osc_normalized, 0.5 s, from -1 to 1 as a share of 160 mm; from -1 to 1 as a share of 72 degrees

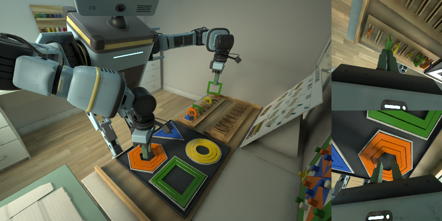R 474 -200 836, 1 0 -100, 51 -86 0, 23. L 473 333 947, -5 4 -100, 26 -96 -5, 5. Base. Camera 790 -460 1253, -56 65 -51, 76 65 -1

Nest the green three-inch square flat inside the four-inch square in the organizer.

[-0.020, 0.397, 0.242, 0.062, -0.239, -0.089, 0.64, 0.153, -0.608, 0.092, 0.089, 0.089, 0.504, 1.00, 0.000, 0.000, 0.000]
